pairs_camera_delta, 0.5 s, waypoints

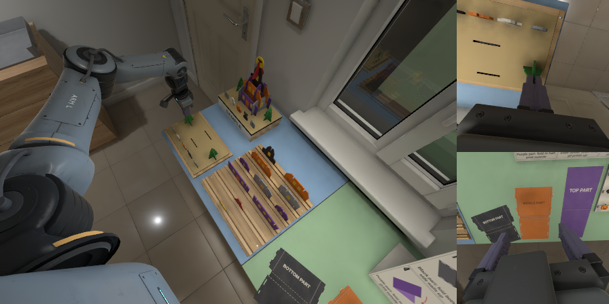R 415 448 426, 0 45 89, 68 66 -33, 94. L -200 -189 930, 0 45 89, -56 -74 37, 3. Base. Head 47 63. Camera 838, 0 -46 -89

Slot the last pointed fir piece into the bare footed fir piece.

R: position x=+0 y=+0 z=+0 | L: position x=+0 y=+7 z=+12 rotation rx=-0.1 ry=+0.0 rz=+0.0 grip=-3 | base forward=+0 left=+0 turn_left=+0.0 | head pan=-0.1 tilt=+0.0
